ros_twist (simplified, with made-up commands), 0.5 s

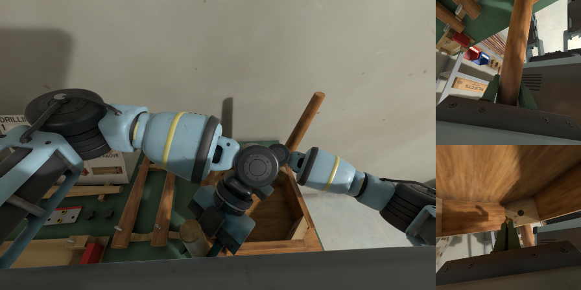R 356 -70 106, -50 65 -57, -79 -61 0, 3. L 210 39 257, -55 54 -64, -70 -71 0, 36. Base. Camera 172 -3 612, 66 -3 -75, -5 -100 0

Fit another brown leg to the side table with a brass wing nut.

right_twist: {linear: {x: 0.000, y: 0.000, z: 0.000}, angular: {x: 0.00, y: 0.00, z: 0.00}}
right_gripper: {position: 0.000}
left_twist: {linear: {x: 0.004, y: -0.005, z: -0.001}, angular: {x: 0.00, y: 0.00, z: 0.00}}
left_gripper: {position: 0.027}
cmd_vel: {linear: {x: 0.000, y: 0.000}, angular: {z: 0.000}}
